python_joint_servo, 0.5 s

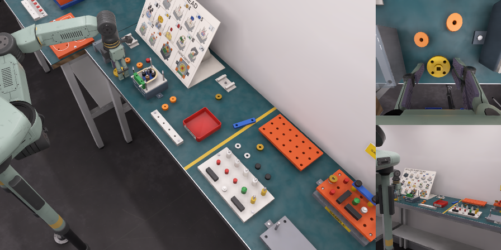R joints -63 98 85 106 81 93 -25, 704 80 18, 0 0 -100, -31 -95 0, 64. Torso joints 569. Base. Camera 44 -779 1144, 44 34 -83, 58 -81 -3
arm.servo_j([-1.099, 1.712, 1.481, 1.846, 1.411, 1.620, -0.442])
arm.gripper.move(0.064)
torso.move(0.569)
base.move(0.000, 0.000, 0.000)

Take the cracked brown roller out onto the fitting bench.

arm.servo_j([-1.089, 1.802, 1.378, 1.789, 1.302, 1.705, -0.425])
